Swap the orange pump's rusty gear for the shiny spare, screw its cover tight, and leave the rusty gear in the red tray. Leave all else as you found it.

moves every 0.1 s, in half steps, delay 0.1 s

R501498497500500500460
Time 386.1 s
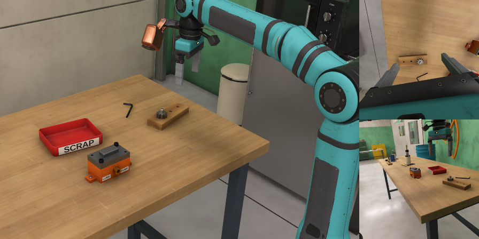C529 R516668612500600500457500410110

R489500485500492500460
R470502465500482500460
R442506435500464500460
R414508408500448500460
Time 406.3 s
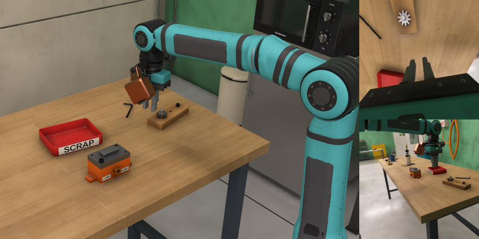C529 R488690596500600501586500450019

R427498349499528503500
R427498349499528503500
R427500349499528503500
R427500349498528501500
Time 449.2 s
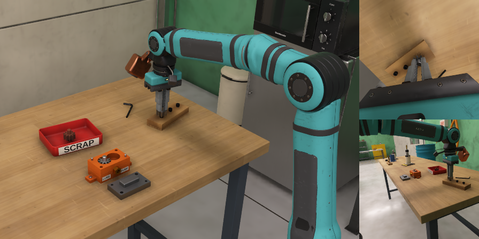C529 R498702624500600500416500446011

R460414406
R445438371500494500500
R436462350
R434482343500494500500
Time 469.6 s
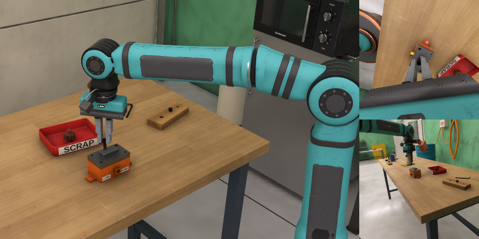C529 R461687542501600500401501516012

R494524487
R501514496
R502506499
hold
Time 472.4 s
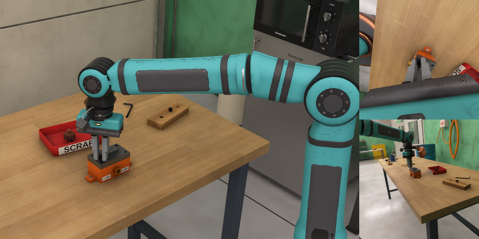C529 R460698540501600500401501516012

R503504501
hold
hold
R503504501500500500510
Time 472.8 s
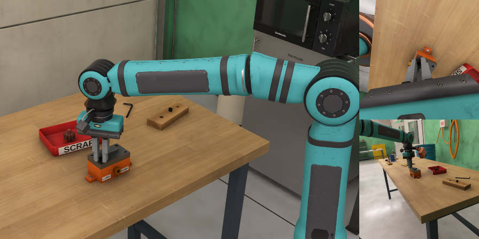C529 R460699540501600500401501516012

R504508501
R508508493
R513504488
R517500507
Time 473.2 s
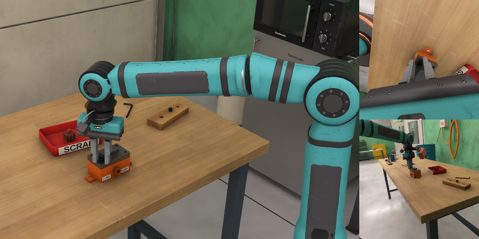C529 R460700539501600500401501516022

R515498533501500502492
R502498541
R494498527
R484498484
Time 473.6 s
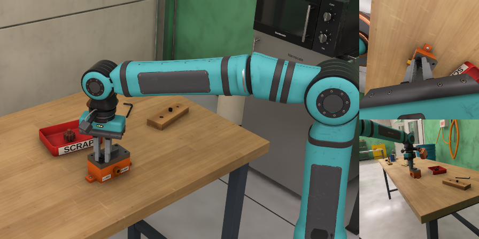C529 R461700543499600500401499516014

R477498448
R491498444
R507498462
R520498510500500500500
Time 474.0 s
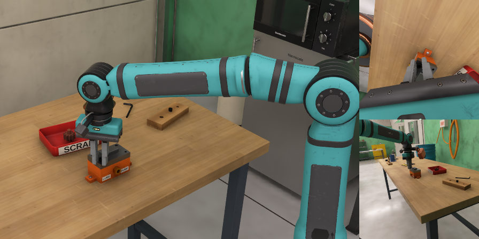C529 R459700537500600500401500516014

R526498550
R512498557
R499496538
R486496490
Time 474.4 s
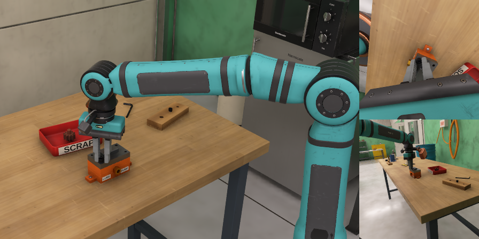C529 R460700542500600500401500516015

R480496450
R491498444
R505498463
R518498511
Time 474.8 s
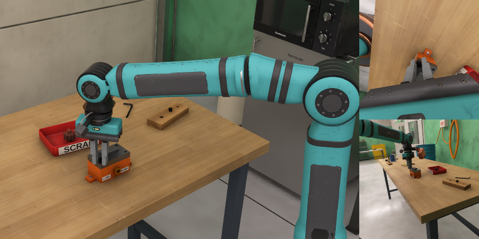C529 R459700537501600500401501516014

R526498548
R514498557
R499498536500500500500
R486496488
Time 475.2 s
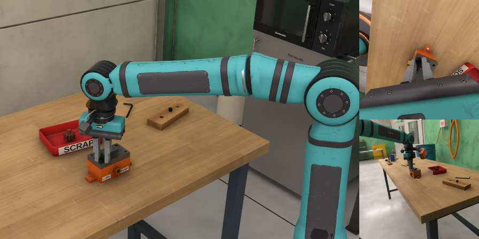C529 R460700542500600500401500516015

R480496450
R491498444
R506498465
R519498513
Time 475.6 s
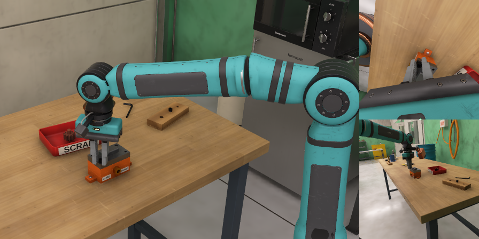C529 R459700537501600500401501515014

R526498550
R513496555
R499498536
R486496488
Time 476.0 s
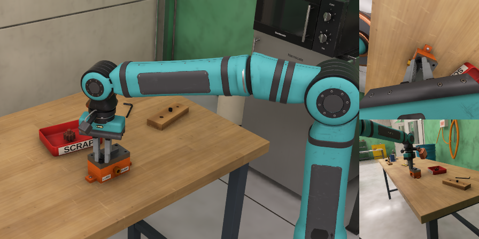C529 R460700543500600500401500515015

R480498450
R493498444
R507498462
R518498511
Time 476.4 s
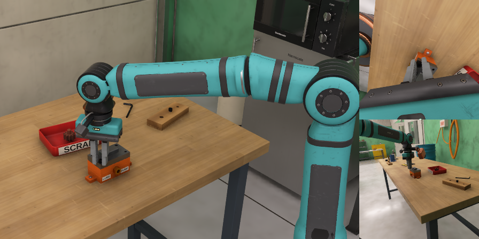C529 R459700537501600500401501515014

R524498549
R512496557
R499498544
R487496493
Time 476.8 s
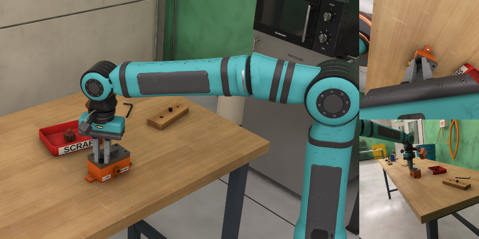C529 R460700542500600499401500515014

R481498452
R493498444
R506498460
R520498510
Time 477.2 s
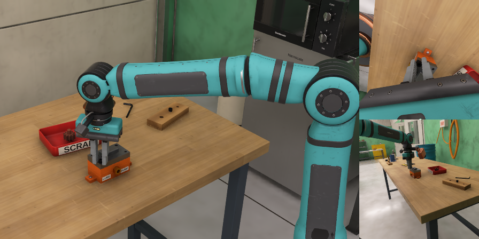C529 R459700538501600500401501515014

R526498548
R512498557
R498498540
R486498490
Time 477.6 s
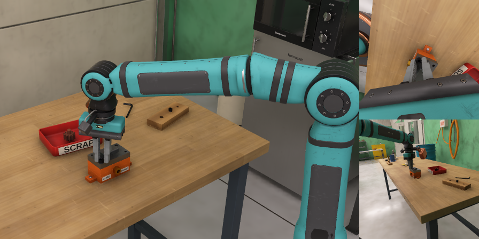C529 R460700542499600499401499515014

R480496450
R488494441
R494490454
hold
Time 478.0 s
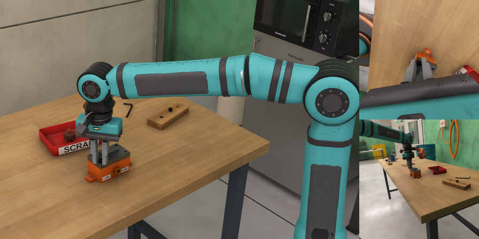C529 R459700538501600500401501516015

hold
hold
R504496499
hold
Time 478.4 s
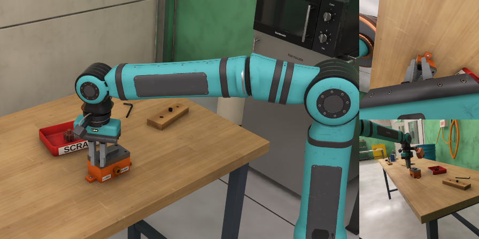C529 R458699535500600500401500515014

hold
R507476508500500500510
R512456524
R531446564
R551456601
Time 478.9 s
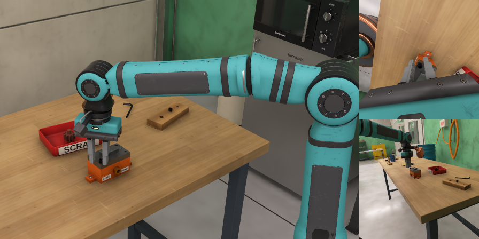C529 R459697536500600500401500515024

R565472635
R573486651
R575492657
R577496658
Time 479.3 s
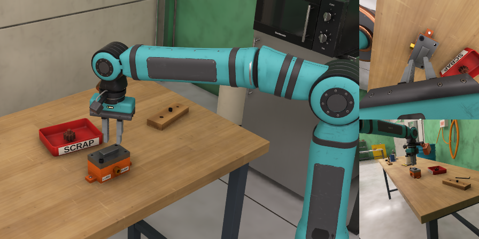C529 R468691555500600499401500515024

R577498658
R577498658
R575500659
R575500657
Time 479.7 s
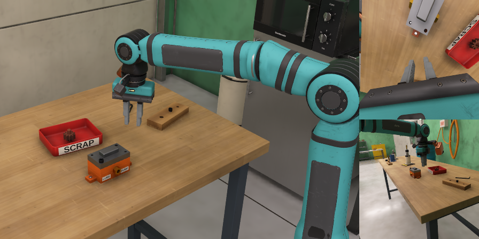C529 R479691580500600499401500515024

R577500656
R577498656
R577502658
R574512655
